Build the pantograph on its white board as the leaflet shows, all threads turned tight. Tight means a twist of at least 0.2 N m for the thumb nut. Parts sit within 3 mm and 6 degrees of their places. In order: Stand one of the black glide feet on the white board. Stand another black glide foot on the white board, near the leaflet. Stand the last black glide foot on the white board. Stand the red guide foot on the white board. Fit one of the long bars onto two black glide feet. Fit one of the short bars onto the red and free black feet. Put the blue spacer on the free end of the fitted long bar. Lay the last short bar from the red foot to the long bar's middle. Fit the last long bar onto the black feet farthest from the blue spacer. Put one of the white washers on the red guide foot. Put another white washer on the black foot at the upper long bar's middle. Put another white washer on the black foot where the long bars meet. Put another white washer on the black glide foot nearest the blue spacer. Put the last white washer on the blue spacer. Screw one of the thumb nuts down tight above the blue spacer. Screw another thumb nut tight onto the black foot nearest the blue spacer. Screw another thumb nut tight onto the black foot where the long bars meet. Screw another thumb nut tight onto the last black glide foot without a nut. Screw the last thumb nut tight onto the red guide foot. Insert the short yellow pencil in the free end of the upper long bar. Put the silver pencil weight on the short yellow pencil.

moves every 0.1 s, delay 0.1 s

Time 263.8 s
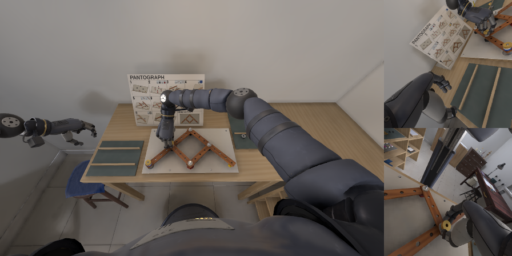C552 R475638334500600500483500402018t515531624i523564625m506564625r490543556l478542551e540565324 L383619327500600500445500417041t515481624i524425625m506425625r490460565l479461559e364548233 E491553

Re503517497
Rt501516495i499492498m500491497e503516496
R501502500
R500503500
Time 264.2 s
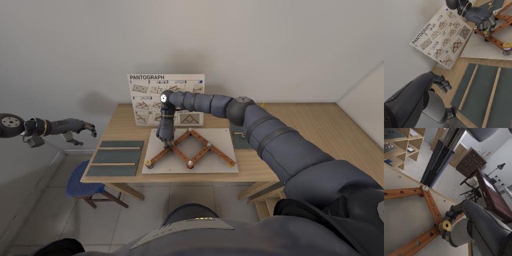C552 R475638334500600500483500402018t515531624i524564625m506564625r490543556l478542551e542572322 L383619327500600500444500417041t515481624i524425625m506425625r490460565l479461559e363548233 E491553

R500503500
R500503500500503500500
R501502500500520500500
R502502500501541500500t501517494i498491497m500491496
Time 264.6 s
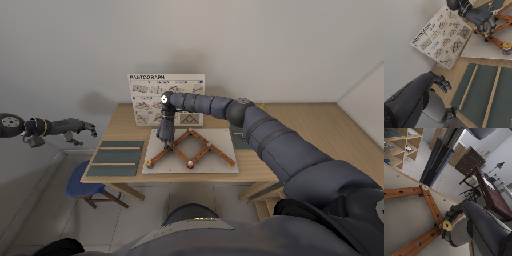C552 R476639334501600500470500405018t515531624i523564625m506564625r490543556l478542551e546573323 L383619327500600500444500417041t515481624i524425625m506425625r490460565l479461559e364548233 E491553

R502502500501551501500t502520493i498490496m500489495e557504502
R502501499500553501500t502523492i498489496m500488495
R501501499499549501500t503524491i498488496m500488495
R501501499500543500500
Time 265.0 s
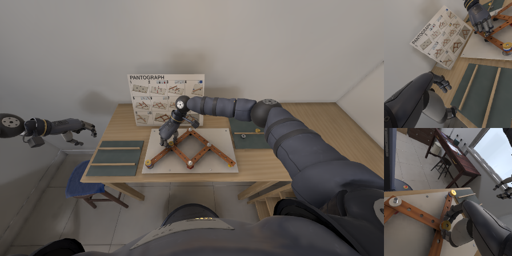C552 R475639333500600500413500451018t514531624i523564624m506564625r490543556l478542551e567574323 L383619327500600500444500417041t515481624i524425625m506425625r490460565l479461559e363548233 E491553

R501501499500540500500
R501501499500537500500e519494498
R501501498500535500500e515510493
R500502498500535500500e512530486
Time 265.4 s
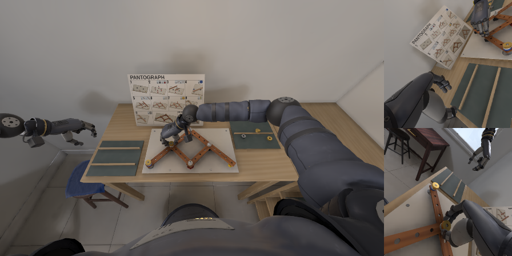C552 R476639333501600500400501506018t514531624i523564625m506564625r490543556l478542551e576573321 L383619327500600500445500417041t515481624i524425625m506425625r490460565l479461559e364548233 E491553

R500502498500539500500e506548478
R500501498500543500500e498552475
R500501499500548500500
R499502499501551500500
